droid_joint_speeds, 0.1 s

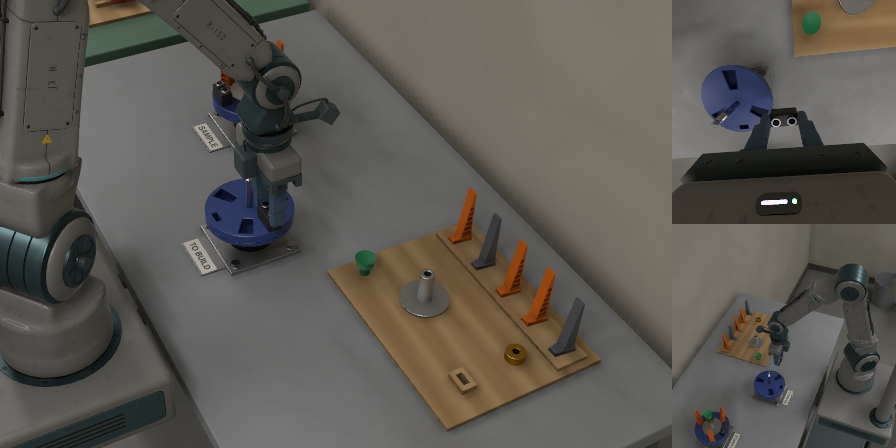R joints -39 10 -32 134 8 37 1, 392 52 144, 1 0 -100, 0 -100 0, 39. Torso joints 552. Base. Camera -85 -939 1113, 38 64 -67, 88 -48 4

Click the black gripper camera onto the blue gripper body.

[-0.48, -0.09, 0.26, 0.14, -0.12, -0.09, 0.83, 0.74, 0.000, 0.000, 0.000, 0.00]
